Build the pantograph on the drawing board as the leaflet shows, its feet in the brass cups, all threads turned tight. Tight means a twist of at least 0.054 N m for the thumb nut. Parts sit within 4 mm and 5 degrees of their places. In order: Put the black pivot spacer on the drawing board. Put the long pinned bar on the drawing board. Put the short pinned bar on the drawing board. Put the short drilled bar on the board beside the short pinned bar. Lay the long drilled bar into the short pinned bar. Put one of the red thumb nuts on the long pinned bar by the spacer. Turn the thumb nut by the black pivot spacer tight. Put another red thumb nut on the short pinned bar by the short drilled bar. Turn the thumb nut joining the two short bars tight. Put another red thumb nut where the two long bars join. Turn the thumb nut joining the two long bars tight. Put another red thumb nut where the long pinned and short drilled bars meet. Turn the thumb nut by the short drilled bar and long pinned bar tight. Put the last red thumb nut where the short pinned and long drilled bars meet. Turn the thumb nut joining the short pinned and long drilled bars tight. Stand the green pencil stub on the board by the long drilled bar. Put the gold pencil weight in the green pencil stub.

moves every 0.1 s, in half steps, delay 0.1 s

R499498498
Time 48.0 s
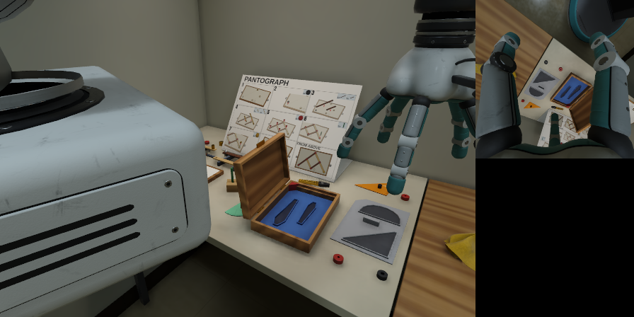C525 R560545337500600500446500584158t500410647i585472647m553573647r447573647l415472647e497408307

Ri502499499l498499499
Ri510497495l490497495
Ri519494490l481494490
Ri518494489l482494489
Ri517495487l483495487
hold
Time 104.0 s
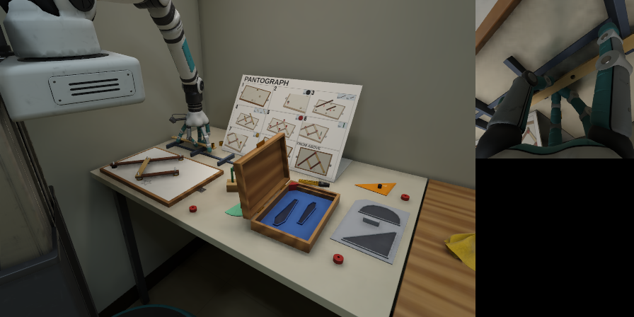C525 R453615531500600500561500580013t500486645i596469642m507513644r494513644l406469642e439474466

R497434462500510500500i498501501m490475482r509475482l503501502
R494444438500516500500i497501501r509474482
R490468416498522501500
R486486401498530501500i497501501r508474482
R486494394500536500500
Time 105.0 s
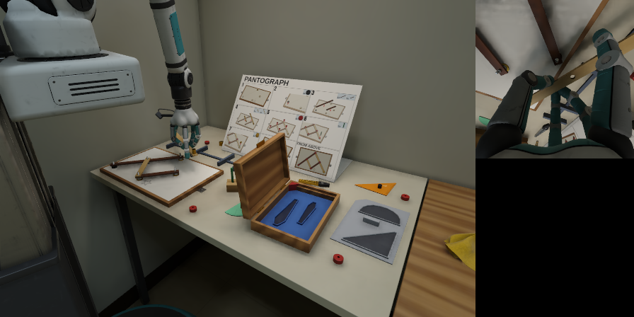C525 R448603490500600500590500543012t500485645i590471645m507512644r493512644l411471645e440444456

R486498394497538500500
R487498398497534500500
R487500402500528500500
R490500423500520500500m493475483r506474482
R494502445500514500500
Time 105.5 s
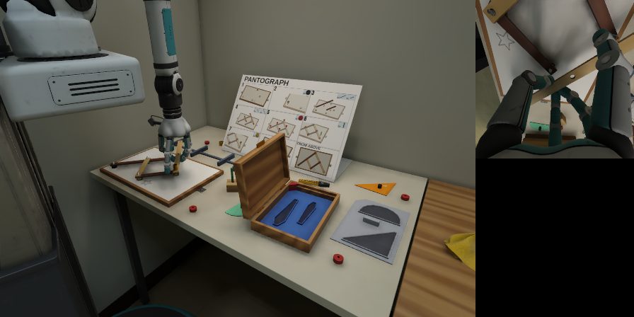C525 R445603462500600500599500512012t500485645i590471645m507512644r494512645l411471645e442439453

R496508468500508500500
R498512487
R498510497
R499506498t500531475m494476483r505474483
R500504497
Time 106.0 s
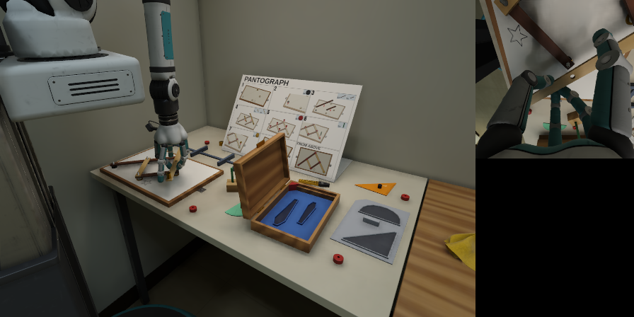C525 R444605455500600500600500505012t500485645i590471645m507512644r493512644l411471645e443440453

hold
Rm495476484
R499498498
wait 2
Rm495476485r504474484
hold
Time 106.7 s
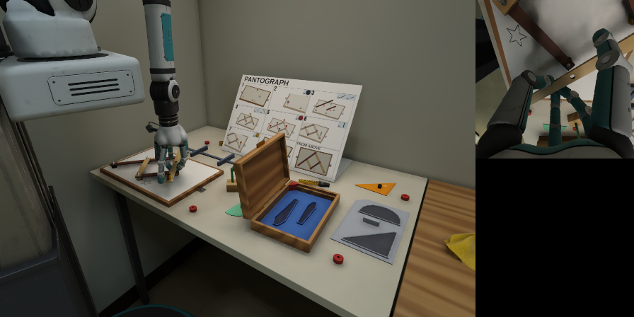C525 R444606455500600500600500505012t500485645i590471645m507512644r493512645l411471645e444441454

hold
R494500499
R490504500m496475485r503474484
R492508499
R493512498
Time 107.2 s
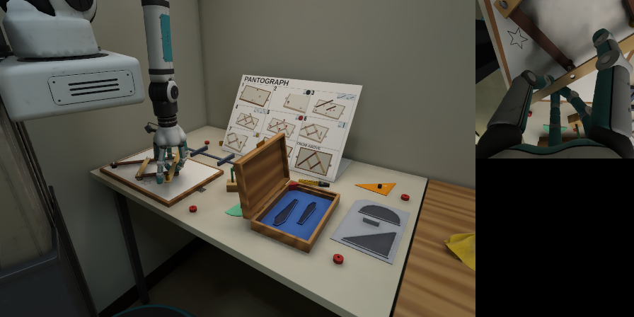C525 R443607455500600500600500505012t500485645i590471645m507512644r493512645l411471645e443442454

R498516497
R499518498
R500516497
R499516496m497475485
R499514498
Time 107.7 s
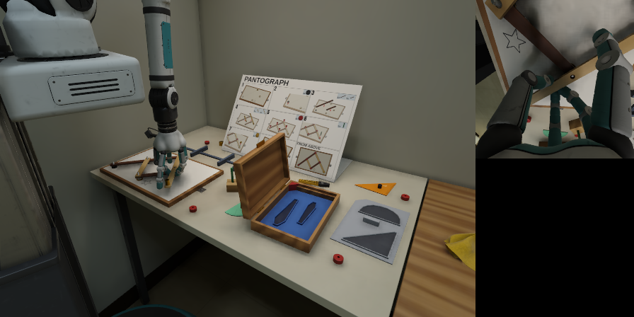C525 R442611455500600500600500505012t500485645i590471645m507512645r493512645l411471645e443446457

R499512498
R500508497
Rm498475485r502474484
R499500498
hold
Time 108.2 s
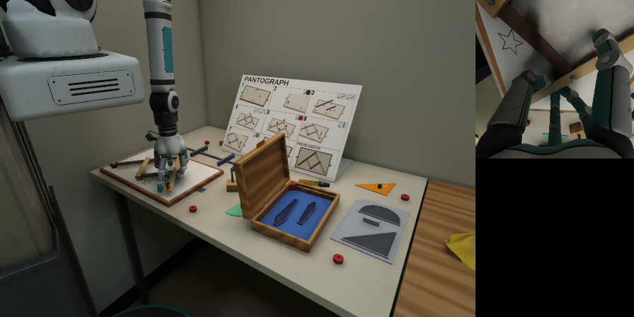C525 R442614455500600500600500505013t500484645i590471645m508512645r493511645l411471645e443449458

hold
Rt500525482m495482489r504480488
Rt500509495m499493497r501493497
Rt500499500m501500500r499500500
Rm501500500r499500500
Rm501500500r499500500
Rt500500499m501500500r499500500
Rt500498499m502502499r498502499
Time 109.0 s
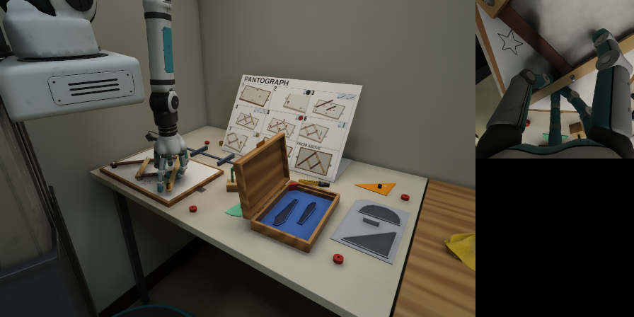C525 R442614455500600500600500505017t500482646i590471645m508514645r492513645l411471645e443449458

Rt500497499m503502499r497502499
Rt500497500m503502500r497502500
Rt500499501i505498497m502502501r498502501l494498497
R500496497t500499501i514495492m502502501r498502501l487496492
R500484497t500499501i516495490m502502501r498502501l487496492
